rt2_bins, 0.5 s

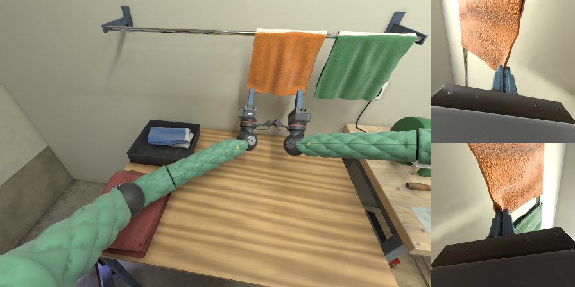R 877 -340 1153, 70 -11 70, -69 10 71, 3. L 914 -153 1144, 69 -10 71, 71 -10 -70, 3. Base. Head 0 41. Camera 150 -5 1531, 75 0 -66, 0 -100 0

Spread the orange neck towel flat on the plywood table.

0 128 129 129 128 128 128 255 127 129 129 128 128 128 255 128 128 128 128 128
